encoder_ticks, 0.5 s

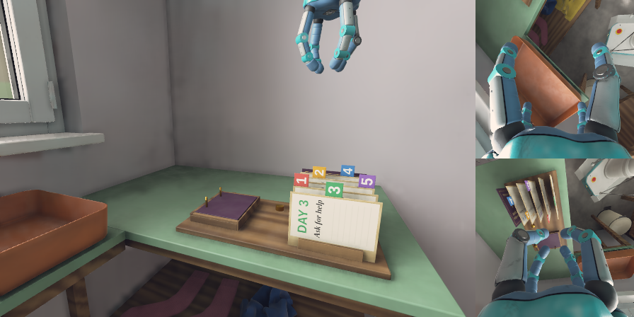R joints 95 50 -54 73 95 -115 -44, 526 -240 346, 1 0 -100, 0 100 0, 29, tips 0 -21 123, 21 0 123, 0 21 123, -21 0 123. L joints 76 98 -58 137 -84 60 -68, 389 272 253, 41 -31 -86, -64 -76 -4, 126, tips 0 73 123, 73 0 123, 0 -73 123, -73 0 123. Torso joints 402. Base. Head -12 12. Camera 167 -19 269, 96 -20 -20, -20 -98 0
3132,2616,1438,2878,3124,737,1547,29,0,-21,123,21,0,123,0,21,123,-21,0,123,2909,3158,1393,3610,1096,2732,1272,126,0,73,123,73,0,123,0,-73,123,-73,0,123,402,0,0,2048,1917,2179

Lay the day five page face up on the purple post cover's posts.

3130,2618,1439,2879,3126,735,1546,30,0,-22,123,22,0,123,0,22,123,-22,0,123,2911,3150,1393,3606,1093,2736,1275,126,0,73,123,73,0,123,0,-73,123,-73,0,123,402,49,0,2074,1917,2180
